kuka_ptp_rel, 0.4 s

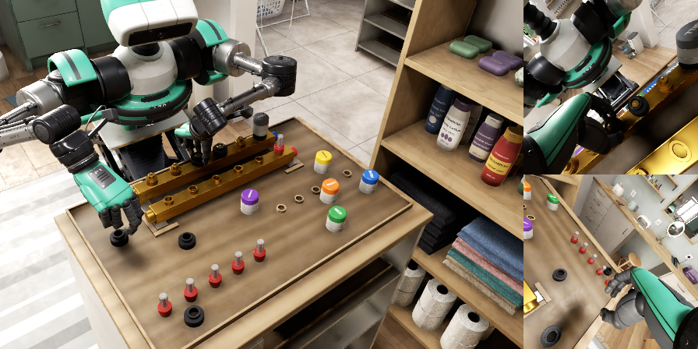R joints 111 67 -66 97 89 -81 11, 581 -298 1023, 0 0 -100, 94 35 0, 28, tips 15 25 124, 24 68 125, 6 68 126, -10 40 66, -21 39 59. L joints 114 12 -84 83 133 -112 -106, 403 -16 941, 0 0 -100, 99 -13 0, 28, tips 23 -27 124, 24 -70 125, 4 -70 125, -10 -42 56, -22 -42 51. Torso joints 132. Base. Camera 1216 -488 1707, -57 49 -66, 60 80 6

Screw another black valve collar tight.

R: PTP_REL {A1 -1.24, A2 -0.97, A3 0.20, A4 0.81, A5 1.35, A6 1.19, A7 -2.42}
R: GRIP(44.4)
R: SET_thumb({thumb_x 0.1, thumb_y -10.8, thumb_z 0.0})
R: SET_index({index_x 0.0, index_y 10.7, index_z 0.1})
R: SET_middle({middle_x 0.0, middle_y 10.6, middle_z 0.0})
L: GRIP(14.4)
L: SET_thumb({thumb_x 4.7, thumb_y 28.7, thumb_z 12.5})
L: SET_index({index_x 2.7, index_y -15.7, index_z 5.4})
L: SET_middle({middle_x -0.9, middle_y -13.4, middle_z 5.9})
L: SET_ring({ring_x 0.1, ring_y -1.1, ring_z -0.9})
